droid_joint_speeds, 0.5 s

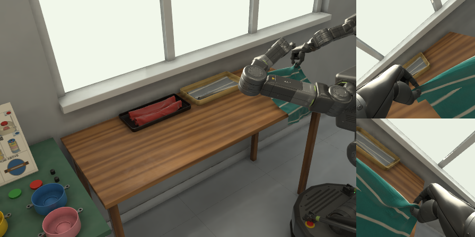R joints 124 37 -95 121 65 -84 87, 511 -91 138, 11 0 -99, 99 0 11, 0, tips 16 39 123, 16 55 124, 7 46 63, -10 43 56, -22 42 51. L joints 123 48 -92 120 67 -82 75, 525 154 157, 10 0 -100, -100 0 -10, 0, tips 16 -38 123, 17 -53 124, 7 -45 63, -10 -43 56, -22 -42 51. Torso joints 146. Base. Camera -550 1330 937, 71 -44 -55, -56 -83 -6

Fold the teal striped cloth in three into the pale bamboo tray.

[-0.09, -0.02, -0.05, -0.10, -0.12, 0.09, -0.04, 1.00, 0.000, 0.000, 0.000, 0.000, 0.000, 0.000, 0.000, 0.000, 0.000, 0.000, 0.000, 0.000, 0.000, 0.000, 0.000, -0.11, -0.05, -0.04, -0.15, -0.13, 0.11, -0.05, 1.00, 0.000, 0.000, 0.000, 0.000, 0.000, 0.000, 0.000, 0.000, 0.000, 0.000, 0.000, 0.000, 0.000, 0.000, 0.000, 0.000, 0.000, 0.000, 0.000]
